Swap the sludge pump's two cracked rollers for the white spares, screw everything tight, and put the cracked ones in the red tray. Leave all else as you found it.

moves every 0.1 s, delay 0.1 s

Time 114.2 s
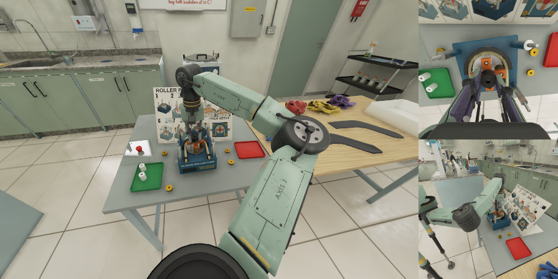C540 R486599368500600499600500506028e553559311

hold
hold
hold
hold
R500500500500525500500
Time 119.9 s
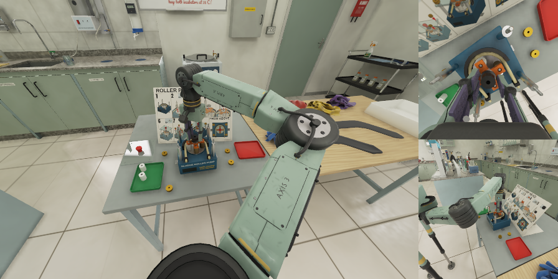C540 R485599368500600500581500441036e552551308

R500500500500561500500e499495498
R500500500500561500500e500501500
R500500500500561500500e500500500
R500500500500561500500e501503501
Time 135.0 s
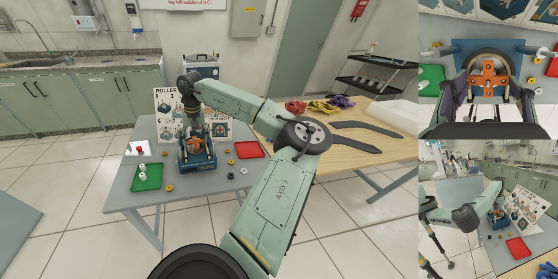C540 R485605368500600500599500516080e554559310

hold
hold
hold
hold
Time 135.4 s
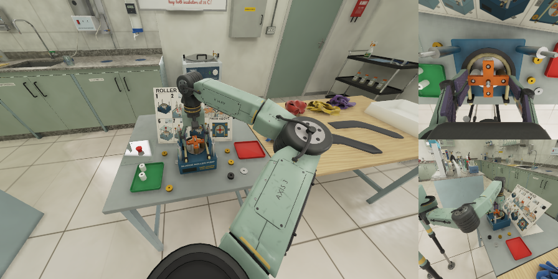C540 R485605368500600500599500516079e554559310

R500491500
R501481500
R501474499
R504473499
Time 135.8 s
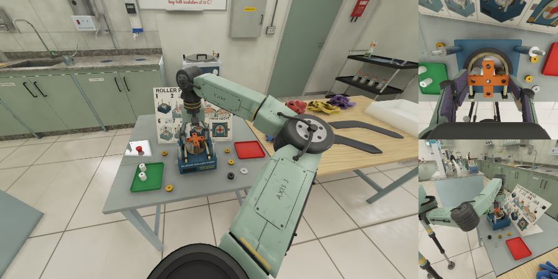C540 R486598368500600500599500516079e553556310

R515471497500502500500
R528471494500504500500
R543477492500505500500
R553485490499507500500
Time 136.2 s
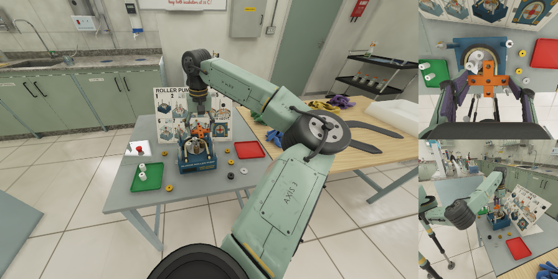C540 R497587365499600501599501512079e557552303

R559494489499509499500e528499466
R559500489500510499500e527501465
R558506489500511499500
R558512489499512500500
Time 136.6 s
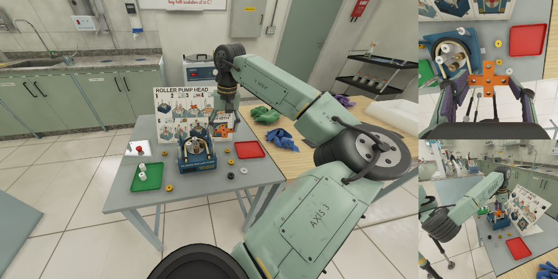C540 R522586360500600501600500497079e569553288

R555517489499512500500
R555523489500512499500
R550528490500511499500e515504467
R548535491500512500500e513502467
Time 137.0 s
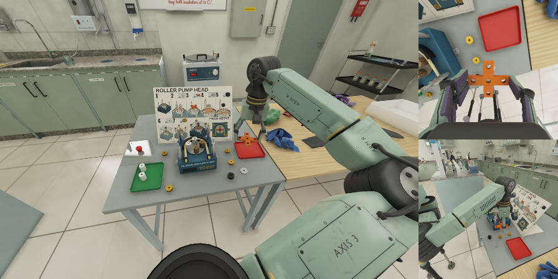C540 R545596355500600500598500480079e578558274

R541539492500511500500e512511474
R535545493500510500500e512521480
R527550495500509499500e510524485
R520551496500507499500e508524489
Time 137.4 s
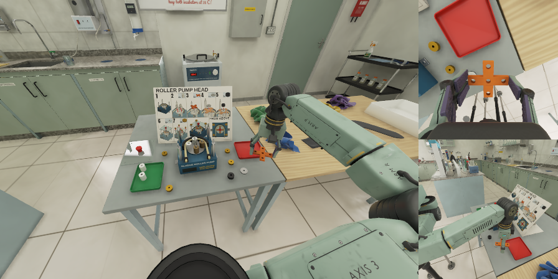C540 R560615352499600500594500465079e582565265

R512547498500505499500
R505537499501503500500
R501526499501502500500
R501516500500501500515
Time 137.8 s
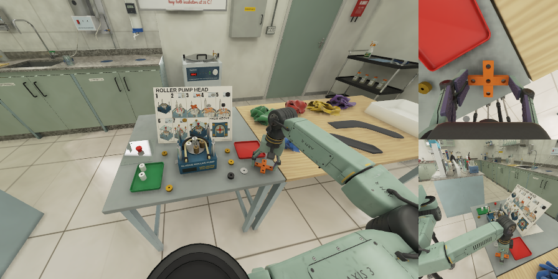C540 R564631351500600500592500460079e584573263

R500509500
hold
hold
hold
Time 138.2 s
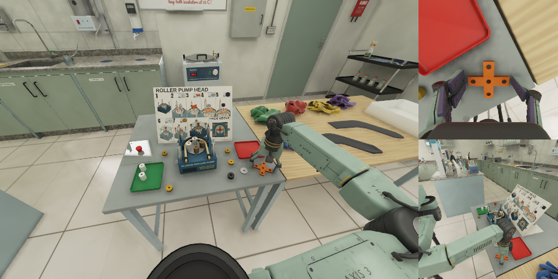C540 R564634351500600500591500459094e584574264

hold
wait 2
R500489500
R499475500500499500460
R494459501500495500460
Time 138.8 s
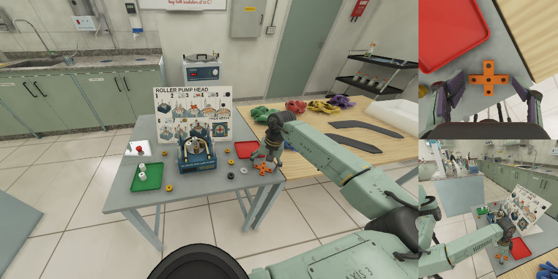C540 R564630351500600500591500460094e584573263

R488450501500490500460
R478447502500485500460
R469449503500482500460
R460453505500478500461
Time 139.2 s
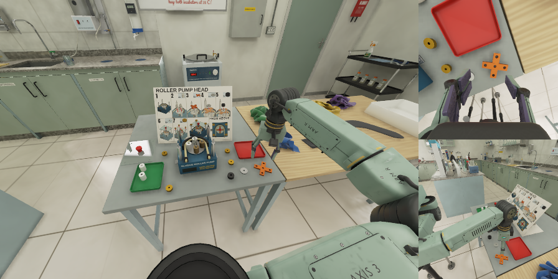C540 R555607352500600500598500479061e581561267

R455459505499476500500
R450465505499475500500
R446470506500475500500
R444476506500477500500
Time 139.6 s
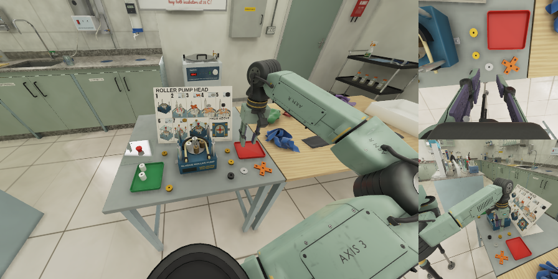C540 R534591355501600500599499515031e575554278

R441482506500479501500
R440489506500483501500e476489533
R439496506500487501500e474490533
R439505506500492500500e473494533
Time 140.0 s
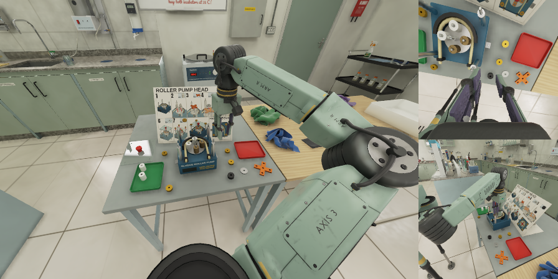C540 R508585358500600500591500541031e565550292

R444516506e475499531
R454528505e481505525
R468535503500500501500
R483534502
